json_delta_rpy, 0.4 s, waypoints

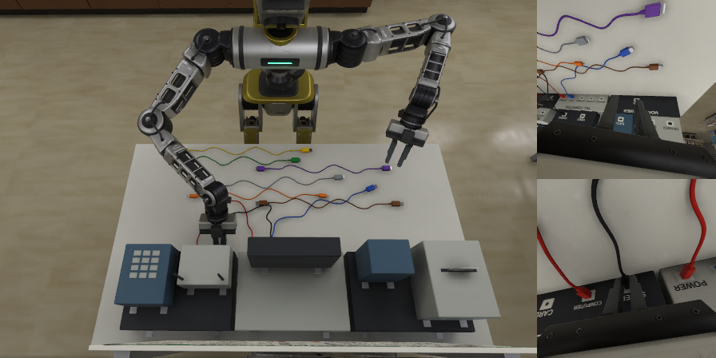R 607 -187 836, 54 0 -84, -1 100 0, 12. L 358 368 979, 56 -20 -80, 35 94 0, 28. Base. Camera 862 -16 1864, -44 -2 -90, -2 100 -1

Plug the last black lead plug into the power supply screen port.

{"right": {"position": {"x": 12.1, "y": 0.0, "z": 0.0}, "rotation": {"roll": -0.1, "pitch": -0.3, "yaw": 0.0}, "grip": 0.00}, "left": {"position": {"x": 0.8, "y": 0.1, "z": -0.6}, "rotation": {"roll": 0.0, "pitch": 0.2, "yaw": 0.2}}, "base": {"forward": -0.1, "left": 0.0, "turn_left": 0.0}}
